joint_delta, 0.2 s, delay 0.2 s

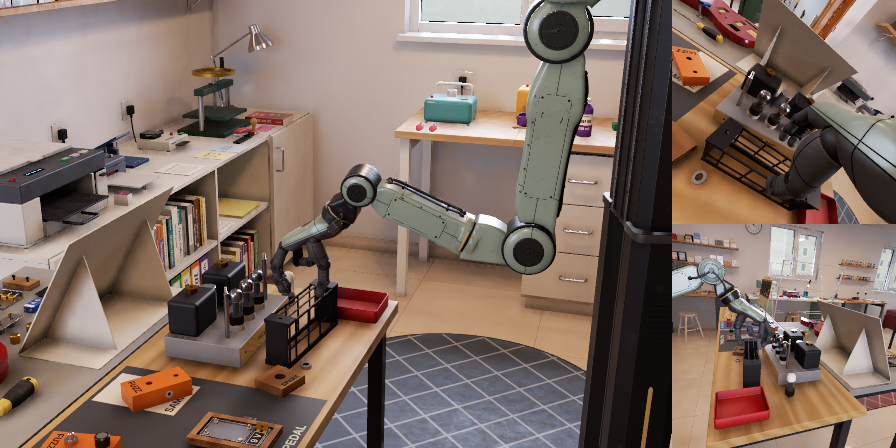R joints 9 -3 115 -8 -76 12, 545 -85 131, 0 0 -100, 93 -38 0, 63, tips 20 16 149, 31 99 150, 8 99 149, -13 49 79. Torso joints 759. Base. Camera 383 1571 839, 5 -94 -32, -100 -6 0

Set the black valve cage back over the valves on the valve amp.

R502491471503538499503t500497500i500501500m500500501r500500501 B500500500
